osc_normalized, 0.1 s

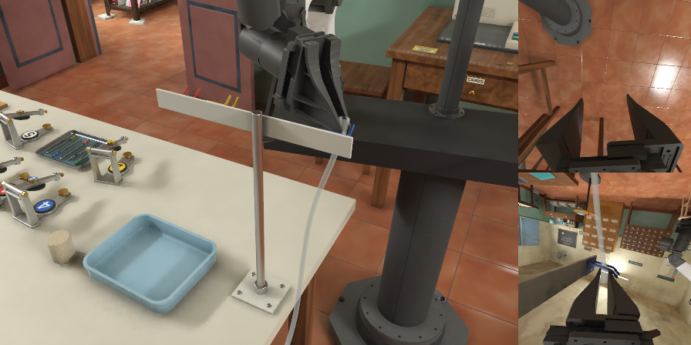R 600 -188 1133, 55 82 -13, -83 54 -10, 13. L 398 299 880, -3 1 -100, 2 100 1, 75. Camera 1143 -117 1437, -78 -26 -57, -31 95 -2

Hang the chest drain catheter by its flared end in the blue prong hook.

[0.015, -0.019, 0.009, -0.004, -0.022, -0.016, 0.27, 0.000, 0.000, 0.000, 0.000, 0.000, 0.000, -1.00]
